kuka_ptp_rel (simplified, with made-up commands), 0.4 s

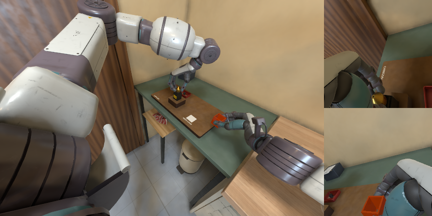R joints 107 35 -92 127 22 -50 134, 616 175 94, 1 82 -57, 100 -1 0, 34, tips 22 29 153, 29 83 154, 6 83 155. L joints 152 59 -130 106 93 -112 163, 617 471 120, -1 0 -100, 57 -82 0, 19, tips 21 -36 153, 33 -76 154, 8 -76 154. Torso joints 419. Base. Camera 193 67 469, 45 60 -66, 80 -60 0

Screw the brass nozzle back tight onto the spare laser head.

R: PTP_REL {A1 -0.01, A2 0.06, A3 -0.02, A4 -0.14, A5 0.06, A6 0.21, A7 -0.04}
R: GRIP(19.3)
L: PTP_REL {A1 -2.02, A2 11.55, A3 6.90, A4 13.21, A5 -25.44, A6 9.51, A7 -41.28}
L: GRIP(4.3)
L: SET_thumb({thumb_x -1.4, thumb_y 0.6, thumb_z -0.2})
